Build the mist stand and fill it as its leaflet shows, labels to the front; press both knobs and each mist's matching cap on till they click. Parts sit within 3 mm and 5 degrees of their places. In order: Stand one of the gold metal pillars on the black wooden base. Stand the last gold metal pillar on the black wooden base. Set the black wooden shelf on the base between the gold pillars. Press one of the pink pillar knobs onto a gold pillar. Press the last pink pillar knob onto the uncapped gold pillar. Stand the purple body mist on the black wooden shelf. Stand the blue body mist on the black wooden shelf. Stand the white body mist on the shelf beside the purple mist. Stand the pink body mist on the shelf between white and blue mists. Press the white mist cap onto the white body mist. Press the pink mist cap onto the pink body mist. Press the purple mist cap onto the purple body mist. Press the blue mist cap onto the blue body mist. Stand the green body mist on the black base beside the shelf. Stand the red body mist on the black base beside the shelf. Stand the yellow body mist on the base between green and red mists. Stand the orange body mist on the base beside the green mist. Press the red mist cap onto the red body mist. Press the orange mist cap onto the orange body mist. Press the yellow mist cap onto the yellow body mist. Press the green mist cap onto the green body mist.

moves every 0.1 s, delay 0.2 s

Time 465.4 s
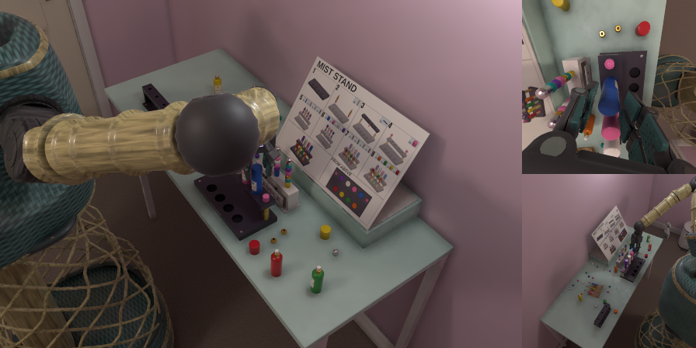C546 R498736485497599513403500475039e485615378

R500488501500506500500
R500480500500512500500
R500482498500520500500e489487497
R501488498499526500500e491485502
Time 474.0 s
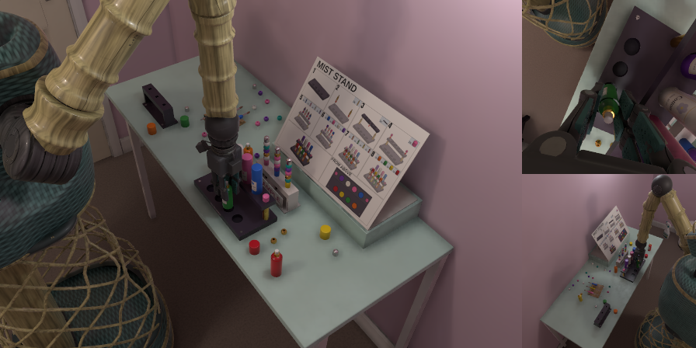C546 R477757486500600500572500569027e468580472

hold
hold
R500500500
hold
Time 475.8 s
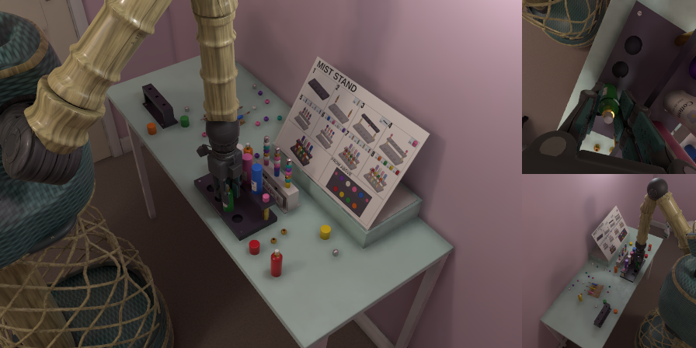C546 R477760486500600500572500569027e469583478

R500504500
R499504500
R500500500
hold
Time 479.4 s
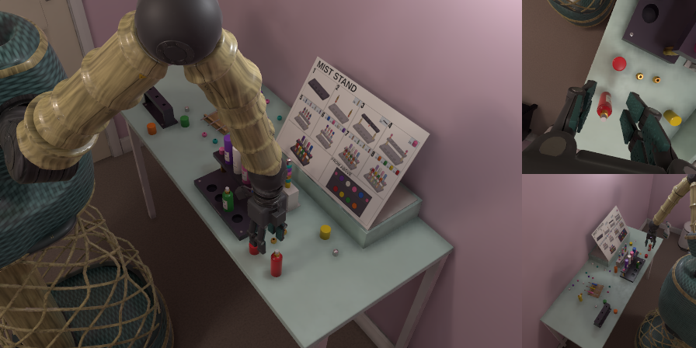C546 R505754439500600500575500566049e474586401

R509517491e513514503
R505511494e508508503
Re503502502
hold
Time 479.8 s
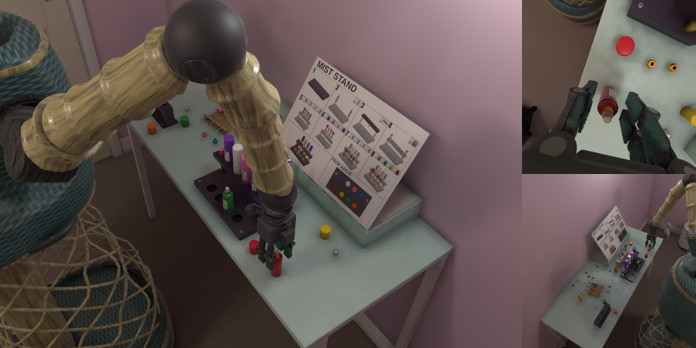C546 R510764434499600500577500564039e482594402

hold
R499499501500501500500
R500500500500501500461
hold
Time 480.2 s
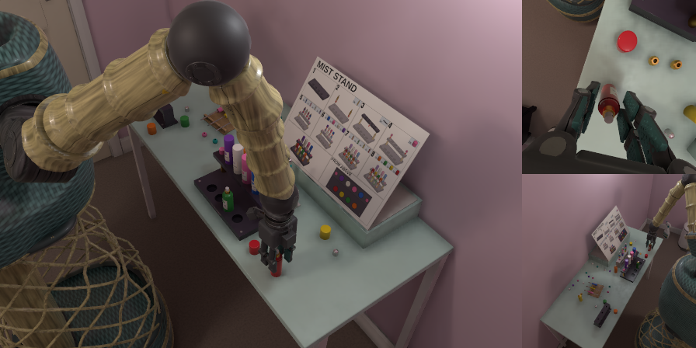C546 R510765434500600500577500564039e482594402

hold
hold
hold
hold
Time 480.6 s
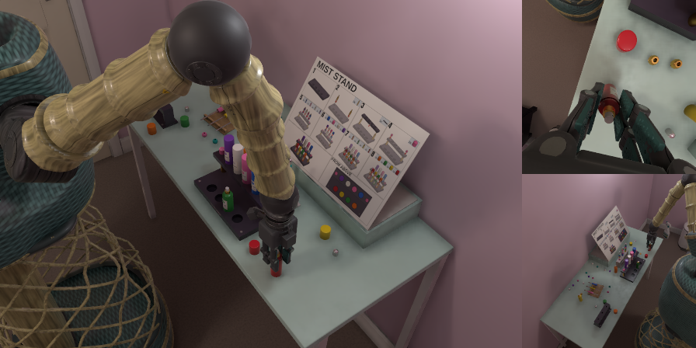C546 R510765433500600500578500563027e483594402

hold
R499499501
R499498501
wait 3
R499482501500493500500e485492481
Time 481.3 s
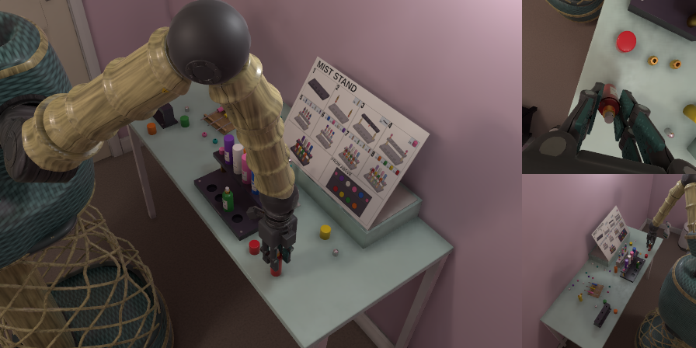C546 R510764434500600500578500563026e482594403

R498464503500485500500e470485463
R494455506500479500500e464485458
R491456511499475500500e467489462
R489460518499472500500
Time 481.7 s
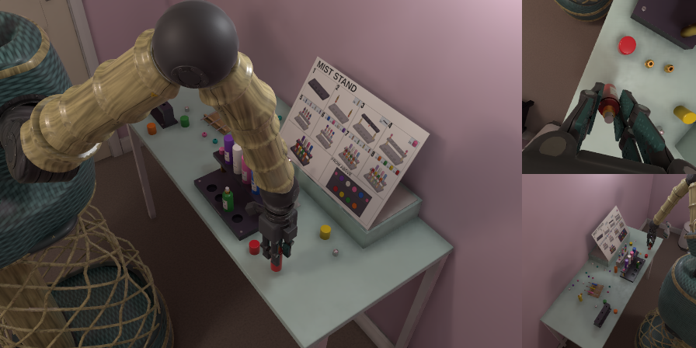C546 R510757434500600501570500571026e476590395

R487465523500472501500e478487491
R481471529500472501500e485484507
R478475535500472500500e490489507
R474481540500472500500e497495507
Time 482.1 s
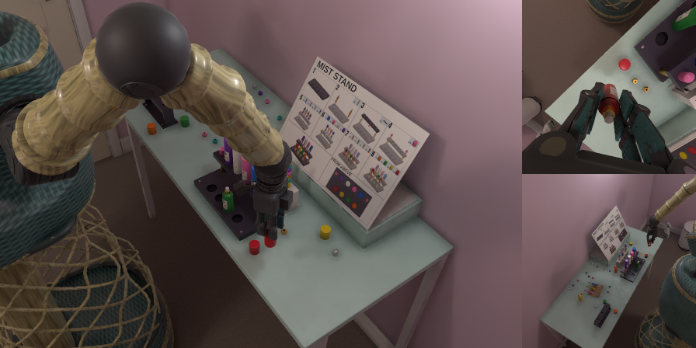C546 R505740441500600500537500593026e463584384

R473486542500474501500e504499509
R472491544500476501500e509499516
R471495546501477501500e513499522
R470499546501479501500e515499529
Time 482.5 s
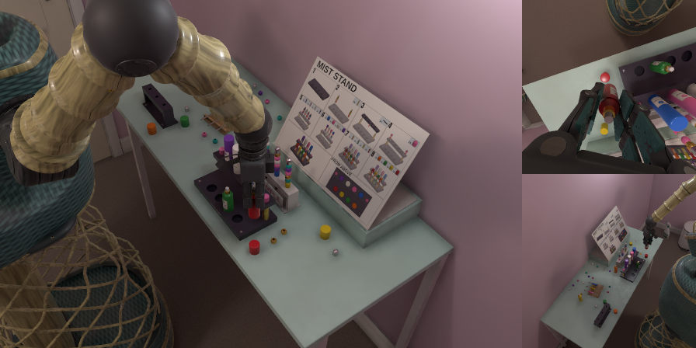C546 R495731457501600499496501600026e461580389

R470502545501479501500e517500535
R471505545501478500500e518502539
R471508545501478501500e519504543
R471513544501476501500e520507547
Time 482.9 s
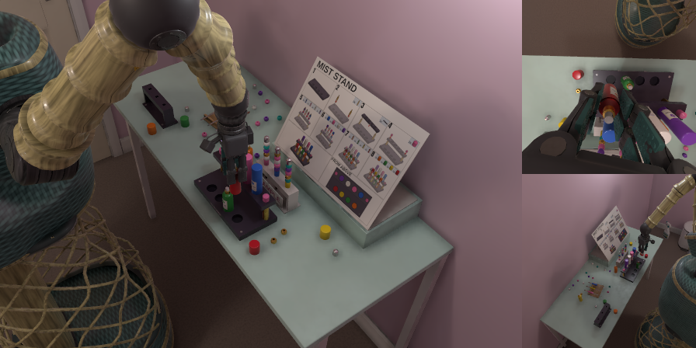C546 R482730477500600499464501593026e467579404

R474518541501473501500e521510549
R478523535501472501500e522514549
R481527529501472501500e521517547
R485533521501472501500e521521545
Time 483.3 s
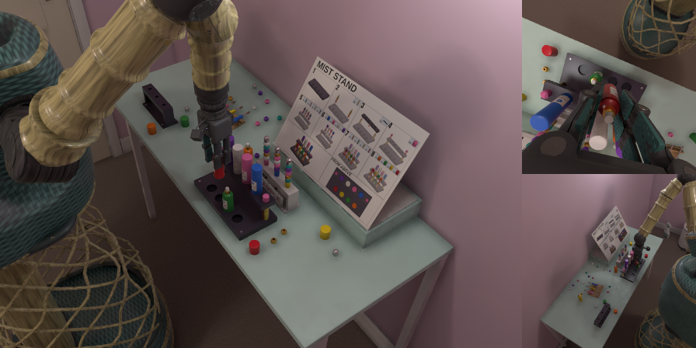C546 R470735496500600499432501574026e475581425

R490536515501473501500e520523542
R495534509501479500500e517522535
R498529503501487500500
R499517500501494500500
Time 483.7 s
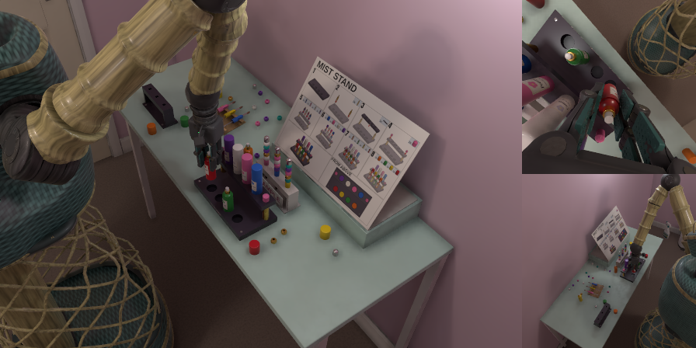C546 R464749505500600499408500539026e484589446

R499505500
hold
R499500500500500500500
hold
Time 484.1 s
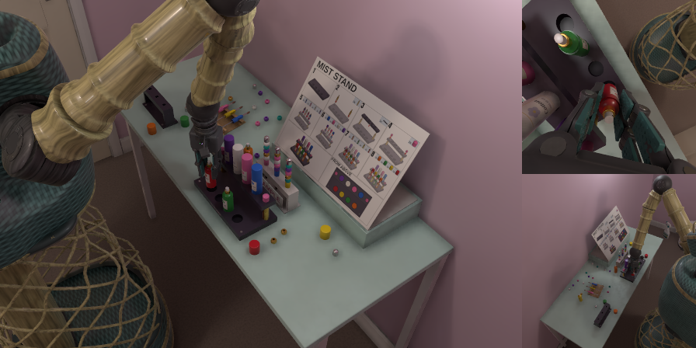C546 R463757506500600500404500528026e488594453

R501502499500499500500
R500504499
R500505499
R500505500
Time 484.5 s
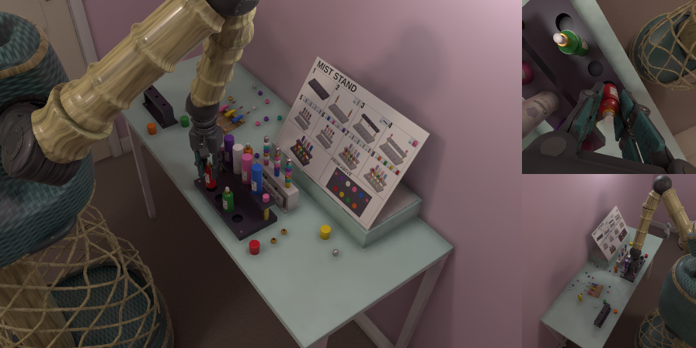C546 R463757506500600500404500527026e488595453

R500505500
R499505500
R500504500
R500504500
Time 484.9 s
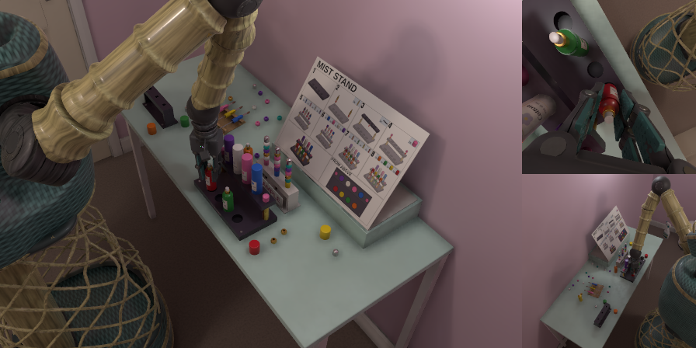C546 R463760506500600500404500527026e489596455

R499505500
R499505500
R500505500
R500505500
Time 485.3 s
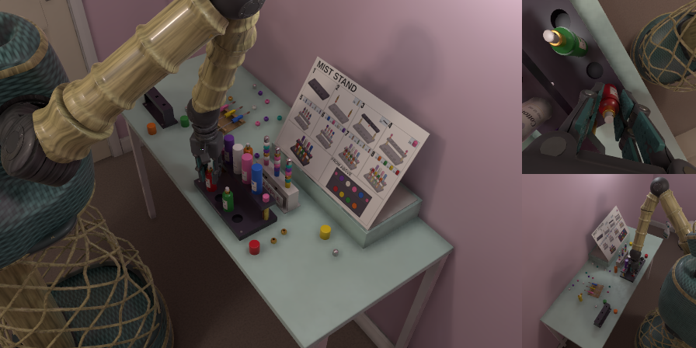C546 R463762506500600500404500527026e490598457

R500500500
hold
hold
hold
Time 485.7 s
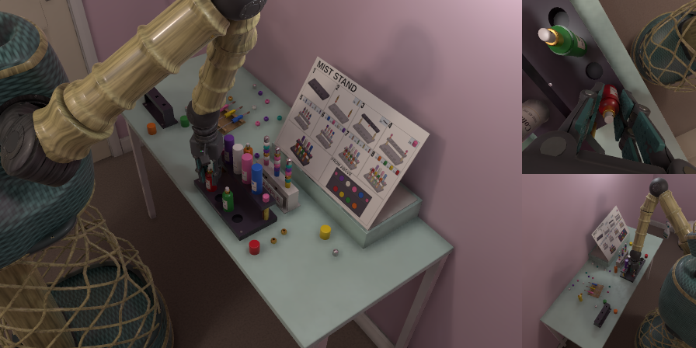C546 R463763506500600500404500527026e490599458

hold
hold
R500500501500500500515
R499500501500500500507
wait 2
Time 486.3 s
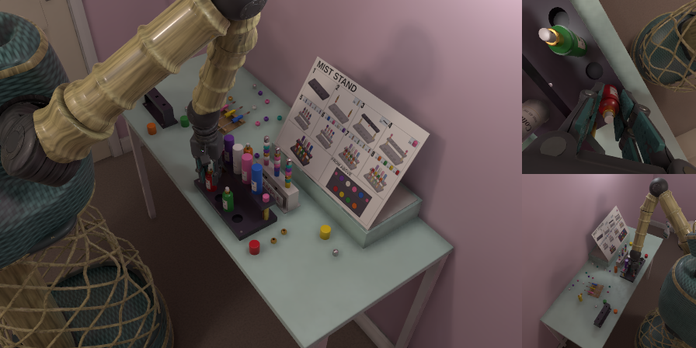C546 R464763506500600500404500527028e490599458

hold
R500488500500499500500
R500470500e485477478
R500455500500499500500e482471462
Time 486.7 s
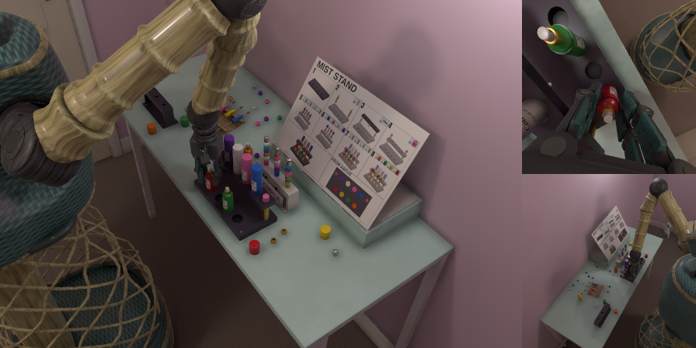C546 R463763506500600500404500527034e490599458

R500448501500498500505e481473452
R500446504500497500500e483479449
R500447507499496500500e485485451
R500455517499495501500e489491471
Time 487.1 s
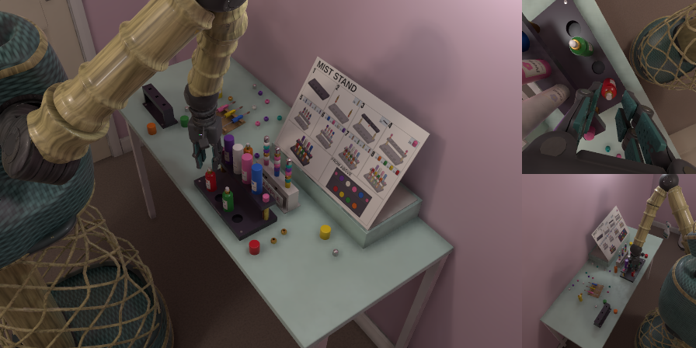C546 R463746506500600501403500525036e483587443

R499468531499494501500e497497498
R500482544500494500500e503501524
R500495552500495500500e506505541
R499500555500495500500e507509548
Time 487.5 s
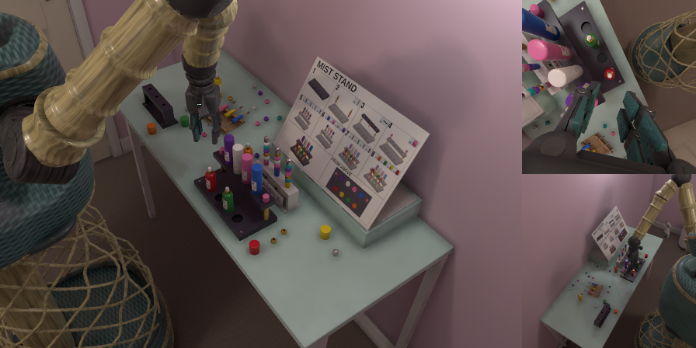C546 R463726513500600500402500518039e478583431

R499501556500495500504e506511547
R500501555501496500500
R500501555501496501500
R499500555501496500500e503514542
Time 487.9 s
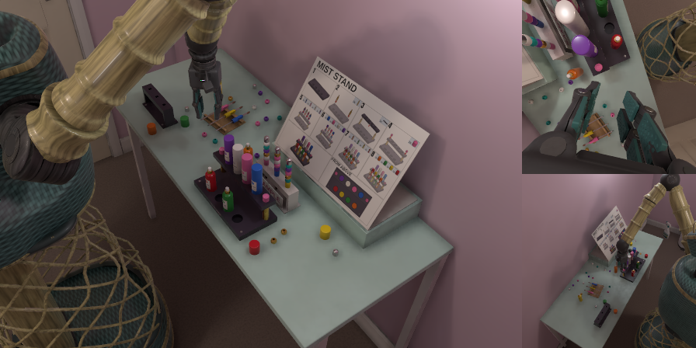C546 R463724536500600499400500510041e480586450

R499501555501496500500e502515542
R499501555501496500500e500516542
R499501555501496500500e499517541
R499500555501496500500e498519540
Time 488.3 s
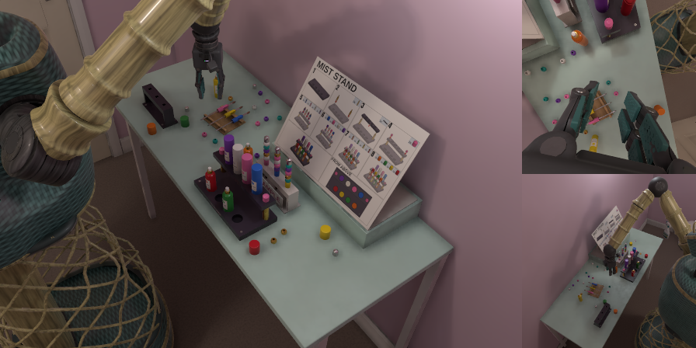C546 R463724560500600499400500504043e481591469

R500500556501496500500e496520540
R500502555501496499500e495521540
R499503554501496499505
R499509552501495500500
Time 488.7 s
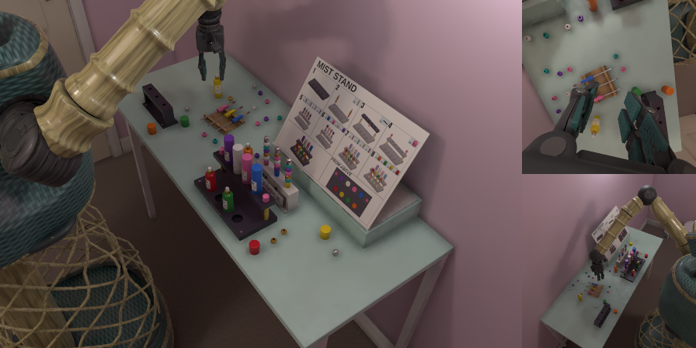C546 R463724584499600499400499498043e480600487

R499519549501495500500
R500532541501495500500e497535537
R500543531501495499500e500538532
R500545518501495499500
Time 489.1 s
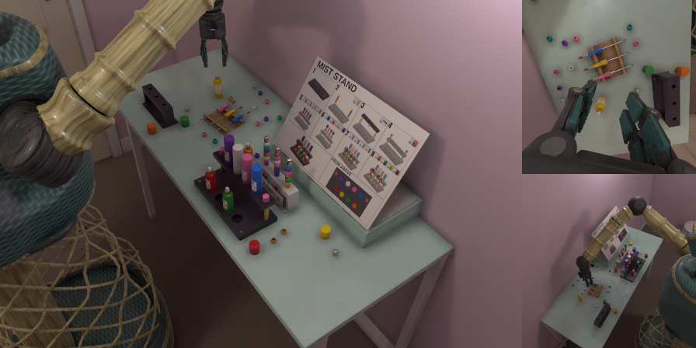C546 R463728607499600499400499491048e478611505

R499540508501496500500
R500527503501498499503
R500512500
R500502499501500500496
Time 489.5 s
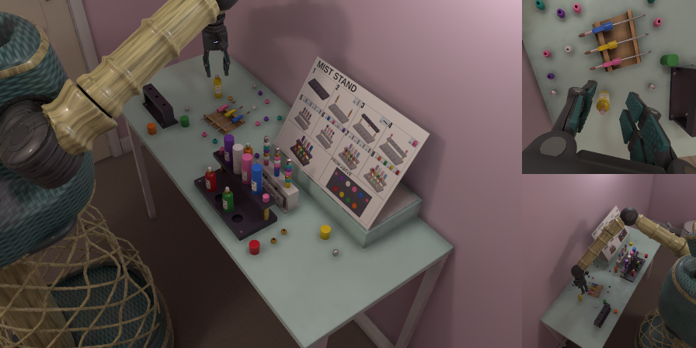C546 R463746617499600499401499484048e478625516

hold
R500500500500500500500
hold
hold
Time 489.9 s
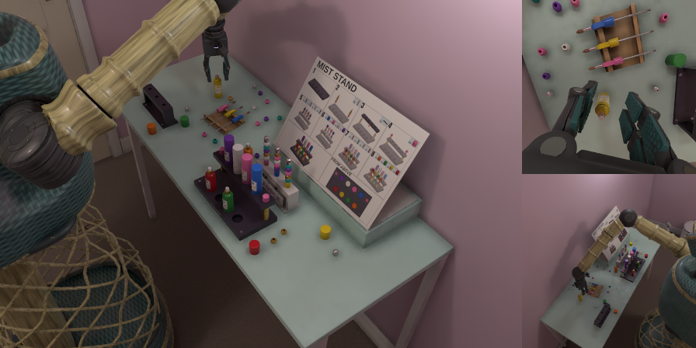C546 R463749617500600500401500483045e478626517

hold
hold
hold
R500500500
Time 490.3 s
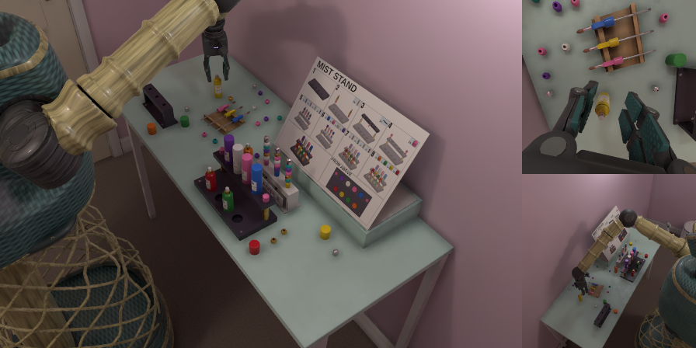C546 R463750617500600500401500483045e478626518

hold
hold
R499510506500500500503
R498520513500500500496
R497524518e496523517
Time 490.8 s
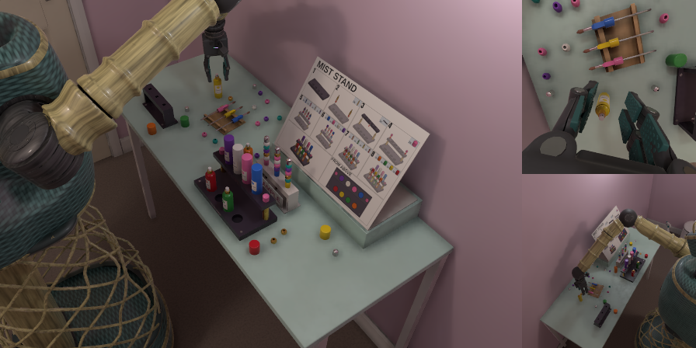C546 R464750617500600500401500483045e478626518

R497523518500500500492e496523516
R497521515e495521515
R497518513e494517513
R499511508e497509506
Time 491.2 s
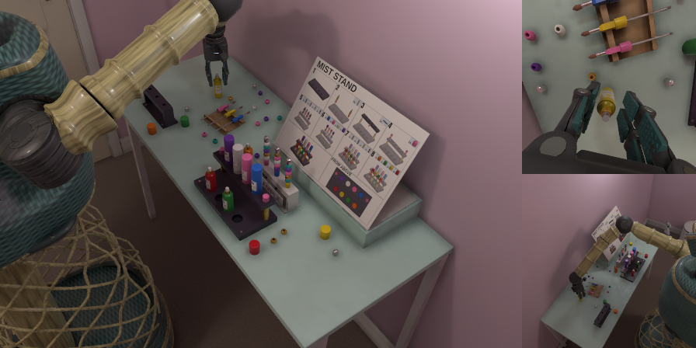C546 R462760624499600499401499483039e476636524

Re499503502
hold
R500499499501500499461
hold
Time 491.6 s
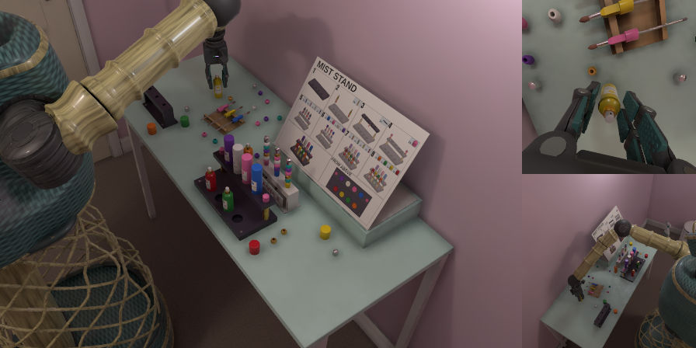C546 R462764627500600500401499483039e474641528

R499500500500500500500
hold
R500500500
hold
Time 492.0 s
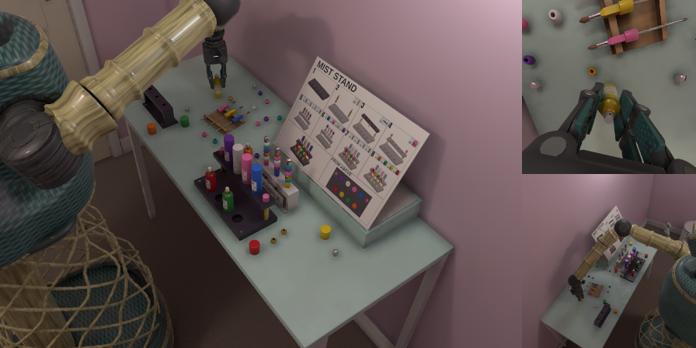C546 R462764627500600500401500483027e474640528

hold
R500482500500502500500
R500463499500504500500e500477490
R499451496500506500500e500470486
R498450492500508500500e498467485
R499449488500509500500e497463481
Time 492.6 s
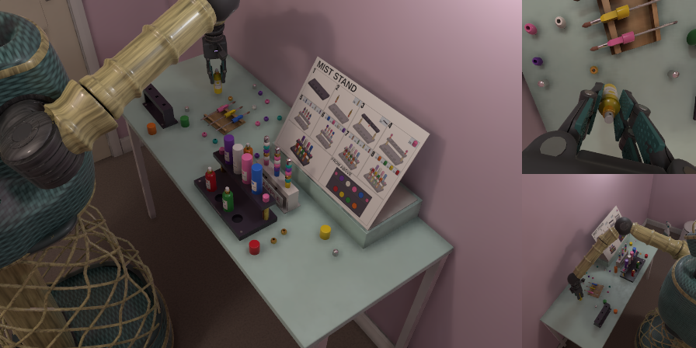C546 R462756627500600500401500486027e474635526

R497451482499510501500e498463478
R495456473499511501500e498461474
R493462465499512500500e498460469
R492474458499512500500
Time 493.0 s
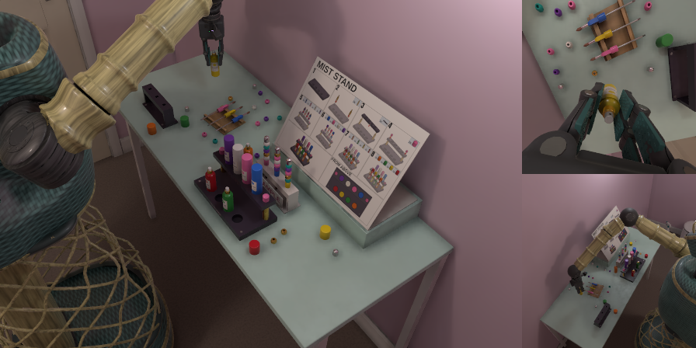C546 R461735622500600500400500499027e473619517

R491484453499512501500
R491493450499510501500
R491498448499509500500e500473467
R492500447499509500500
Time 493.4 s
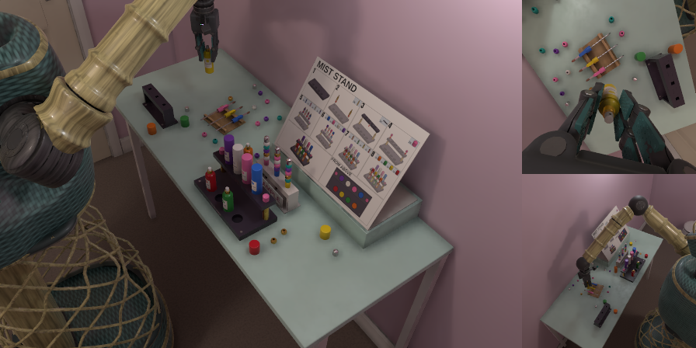C546 R457723604500600501401500517027e472602503

R493499447499508500500
R496500447499508500500
R498500448499509501500e499481466
R500500448499509501500e501483464
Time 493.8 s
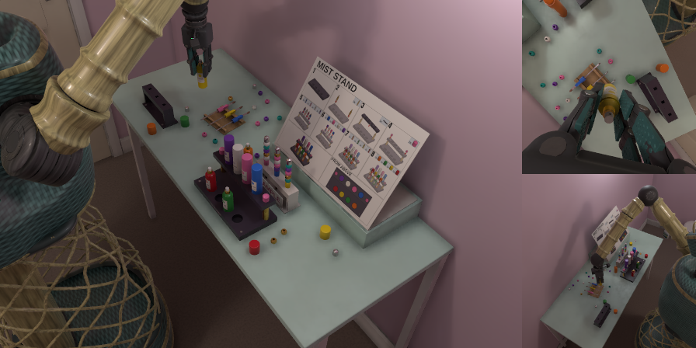C546 R454722581501600500405500530027e470590489

R503500447499509500500e498483463
R505499447500508500500e497484462
R507499448499508500500e497485462
R510500448499509500500e497486462
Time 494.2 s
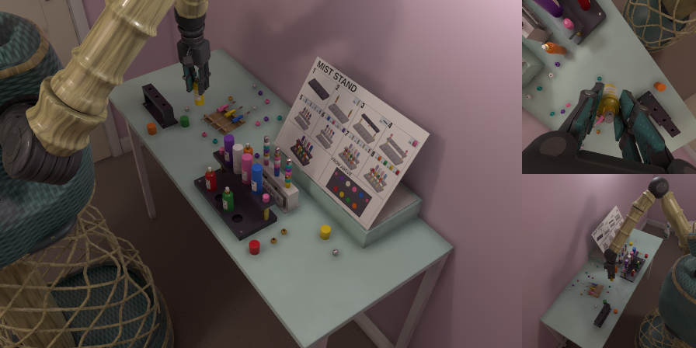C546 R454722558500600500410500543027e469582473

R512500449499509500500e497489461
R514500450499508500500e498491459
R516500449499508500500e498493458
R517502451499509500500e497494460
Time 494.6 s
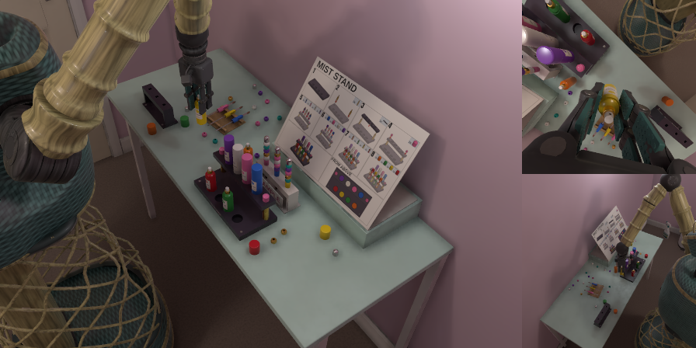C546 R457722536500600501416499554027e468576456

R517505452499510499500e496495464
R516514454499511499500
R514524458499511500500
R512535466499511500500
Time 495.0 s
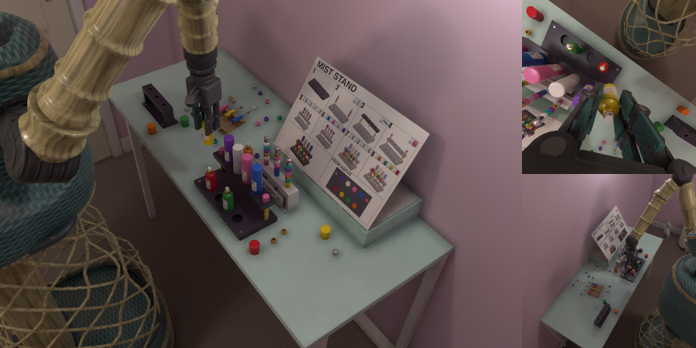C546 R464724514500600501424499565027e467573437

R509542475499511499500e504504539
R506547484499510499500e505508561
R503548491499509499500e501512579
R501542496500506499500e495514580
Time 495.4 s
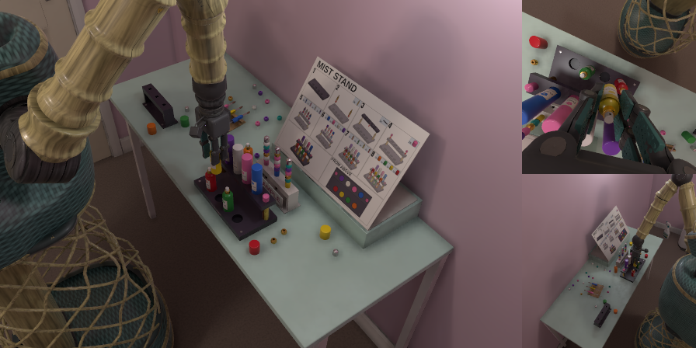C546 R469738498499600500436499577027e469575441

R500531499500503499500e490513570
R500516499e491507543
Re495502517
R500499500500500500500e498500503
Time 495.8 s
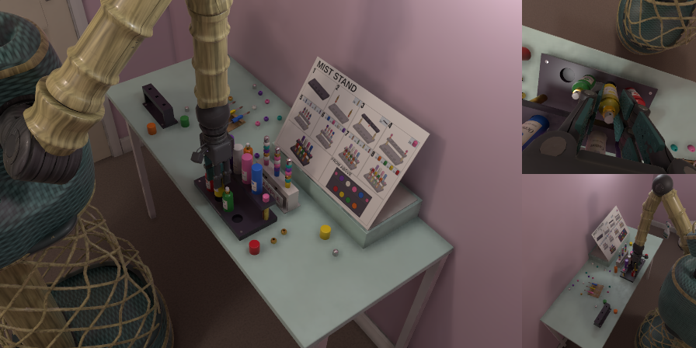C546 R470756496500600500444500583027e468581473

hold
R500500501
hold
R500502500
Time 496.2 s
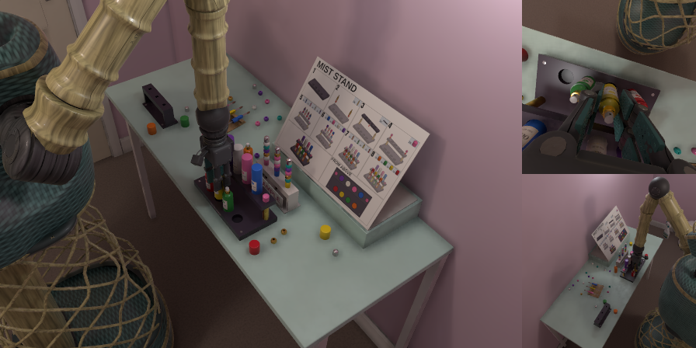C546 R470757495500600500444500583026e467581477

R500504501
R500505502
R499505501
R499505500
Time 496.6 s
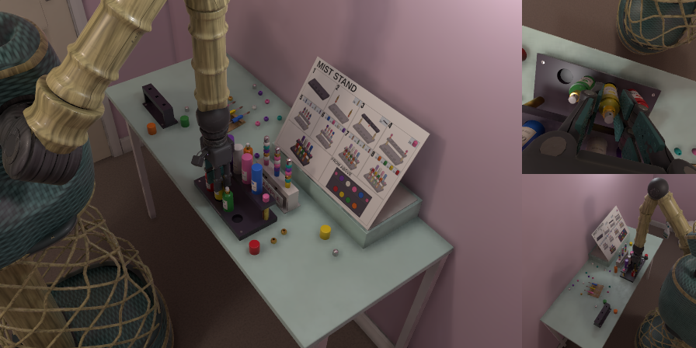C546 R471758496500600500444500583026e467582480

R500504499
R500504500
R500505500
R500505500
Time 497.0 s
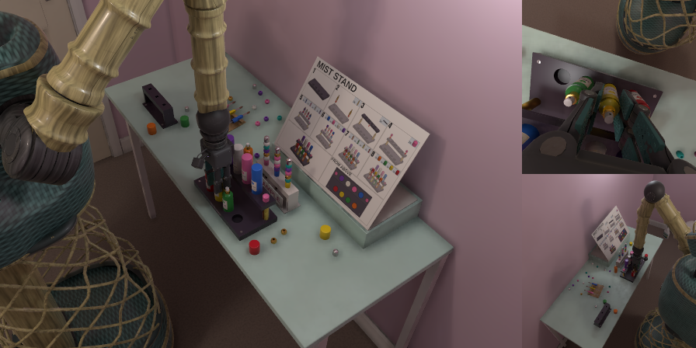C546 R470760496500600500444500583026e465583486

R499505500
R499505500
R500504500
R500500500
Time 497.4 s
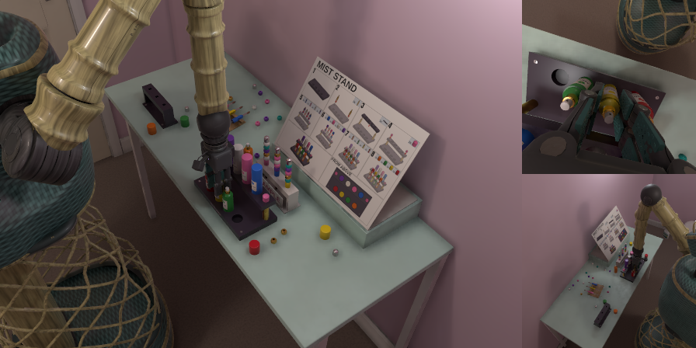C546 R470763496500600500444500583026e462585493

hold
hold
hold
hold
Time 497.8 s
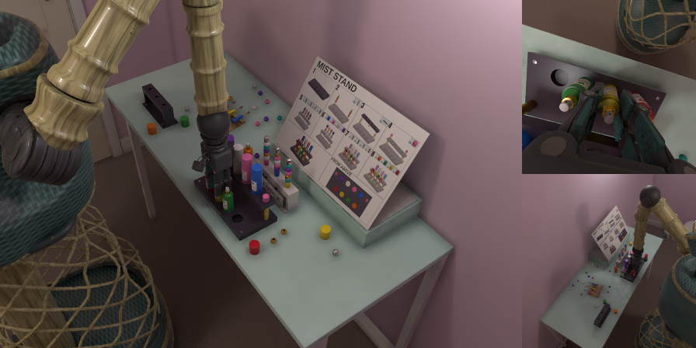C546 R471763496500600500444500583026e462585494

hold
R500500500500500500515
R500500500500500500507
hold
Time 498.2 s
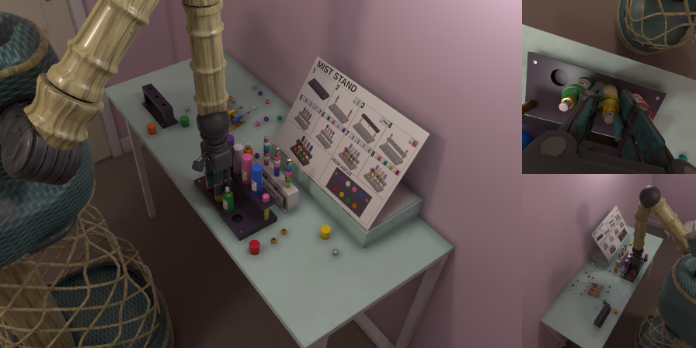C546 R470763496500600500444500583026e462586494

hold
hold
hold
R500495500
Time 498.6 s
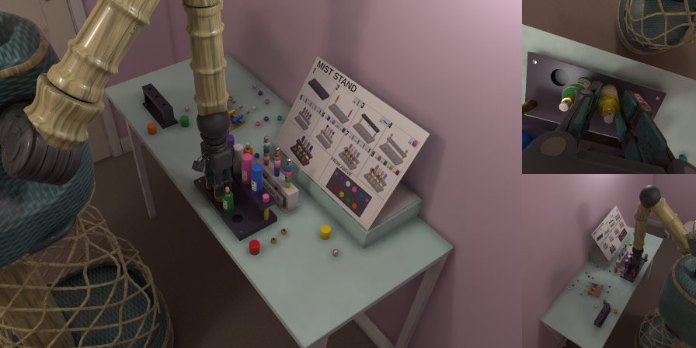C546 R471763496500600500444500583034e462586494

R500483500500502500500e512485456
R500473499500504500504
R500464499501509500500
R500455501500514500500
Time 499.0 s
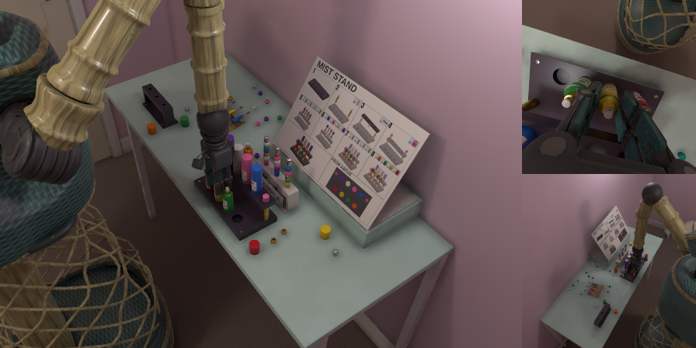C546 R471760496500600499445501584034e464583485

R500450503500519500500e491476422
R500450502500523500500e483478434
R501456503500525500500e478481454
R501466505500526501500e477484475
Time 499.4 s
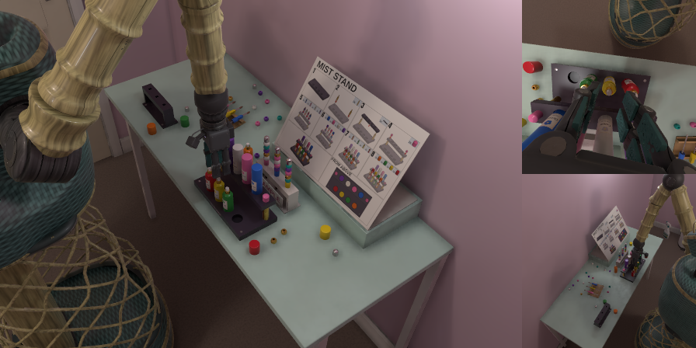C546 R471741496501600500463500593038e463572453

R504478511499526501500e482489496
R507489518499526500505e489494515
R512497529500526500500
R515500540500527500500
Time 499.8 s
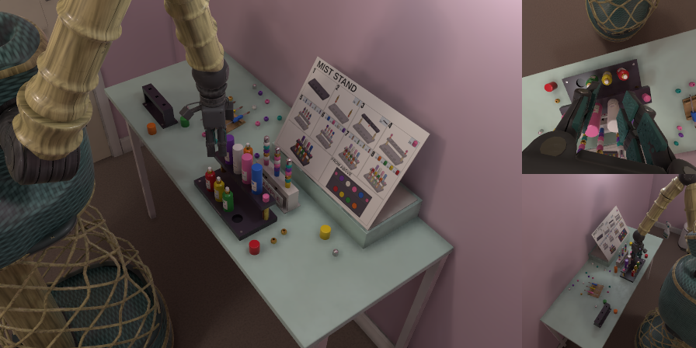C546 R471726498500600500501500600038e454564440

R517501545500526500500
R518500547500526500500e500507541
R519500546501527499500e500508540
R519500545501527499500e498509540
